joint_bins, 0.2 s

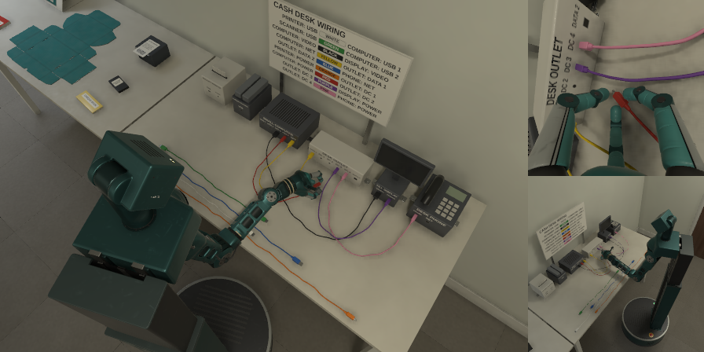R joints 26 10 89 123 20 56, 563 -303 25, 55 -50 -67, -49 45 -74, 25, tips 0 -21 152, 18 10 152, -18 10 153. Torso joints 595. Base. Camera -212 -349 1292, 50 17 -85, 28 -96 -3

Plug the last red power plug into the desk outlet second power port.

128 128 125 120 126 136 43 128 128 128 128 128 128 128 128 128 128 128 128 128
